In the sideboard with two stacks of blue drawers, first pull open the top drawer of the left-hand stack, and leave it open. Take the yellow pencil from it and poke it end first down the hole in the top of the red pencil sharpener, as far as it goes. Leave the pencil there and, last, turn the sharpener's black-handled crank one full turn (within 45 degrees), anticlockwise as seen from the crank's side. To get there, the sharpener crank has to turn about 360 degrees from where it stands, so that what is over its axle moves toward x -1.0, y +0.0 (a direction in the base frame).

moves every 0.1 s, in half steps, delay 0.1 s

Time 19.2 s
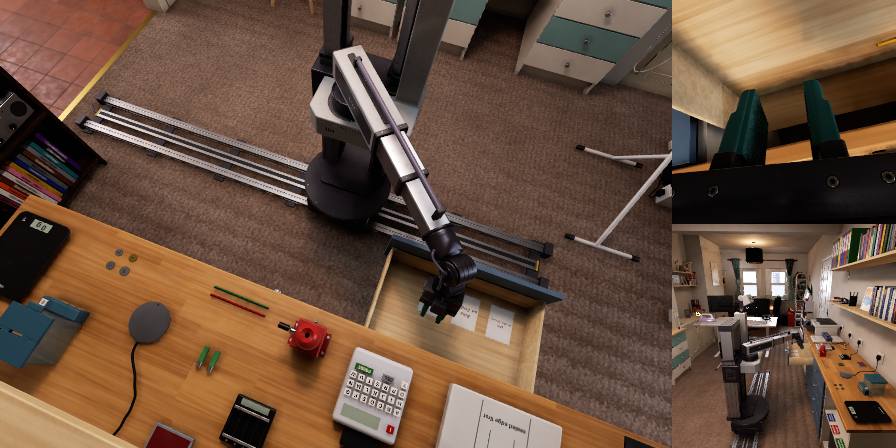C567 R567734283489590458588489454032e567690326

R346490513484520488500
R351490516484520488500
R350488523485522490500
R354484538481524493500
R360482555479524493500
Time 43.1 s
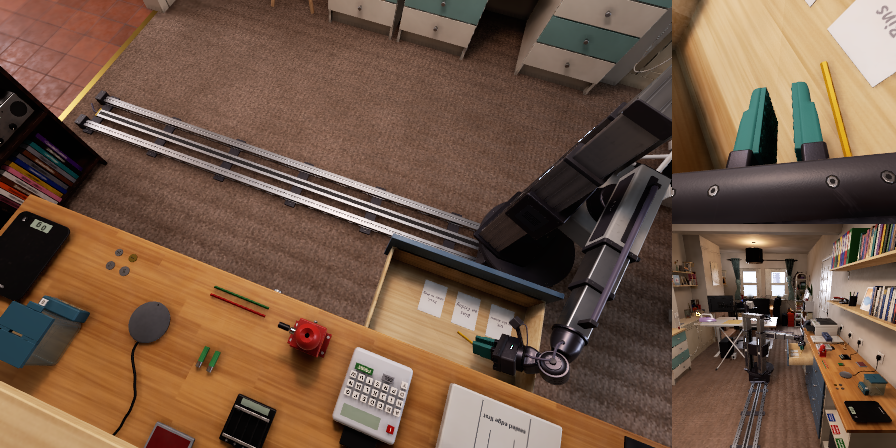C567 R607754265424557532562549561016e659728270

R500444500e500452500
R500452500e498452500
R500470500497500496500e496464501
hold
hold
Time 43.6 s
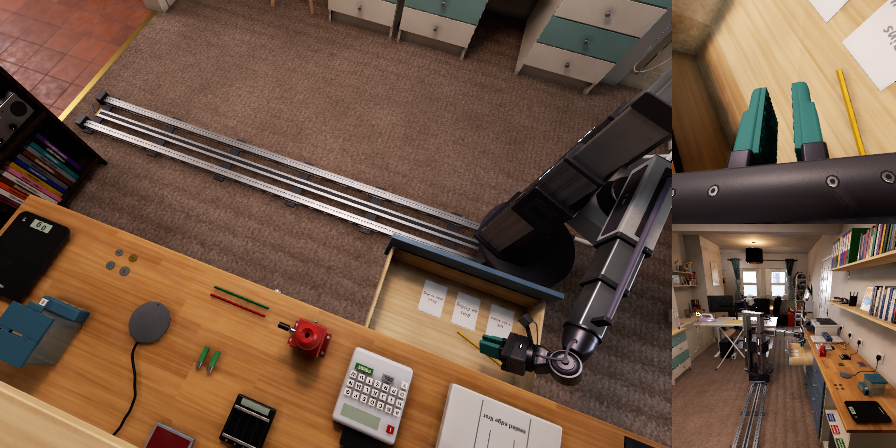C567 R607744265425558531563549561016e659716270

hold
R499516504500498488516
R497532510498496474500
R496550517496494458500
R497558521495492448500
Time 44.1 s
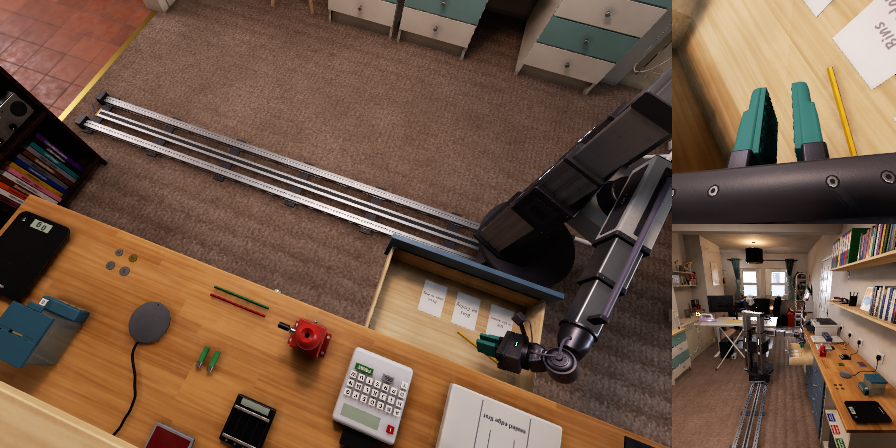C567 R606747266429564530566544561016e656715271

R495560525494490440500
R497558523491486435500
R500550512485480435500
R502538502480478440500
R503526495477478449500
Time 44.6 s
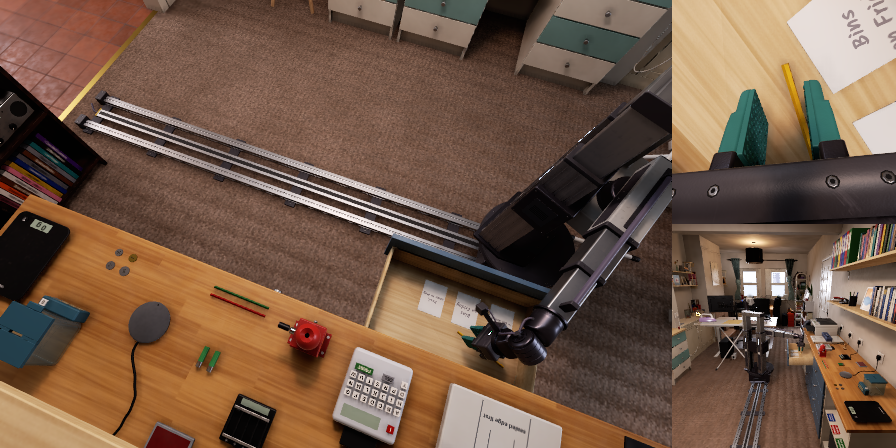C567 R606761271470594517572511569032e640715279

R501516494478480457500
R501508496483486466500
R502502498489490475500
R502500500494494487500
R500500500497498494500
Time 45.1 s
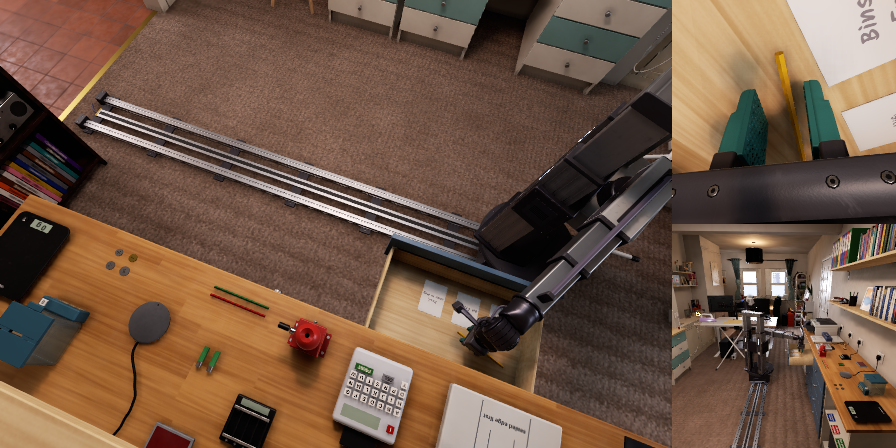C567 R606764270499600500564500577032e627715285

hold
hold
hold
R500506500
R500518500e502518500
R500532500e500532500
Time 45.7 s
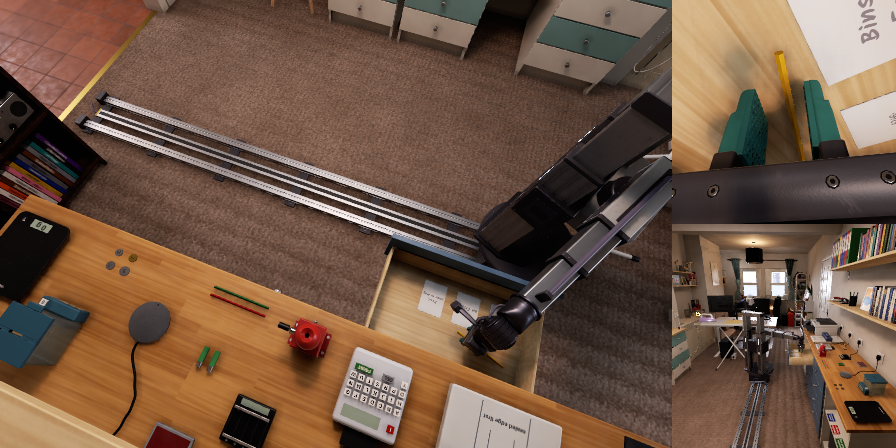C567 R606764270500600500564500577032e626716285

R500538500e500538500
R500530500e500530500
hold
hold
hold
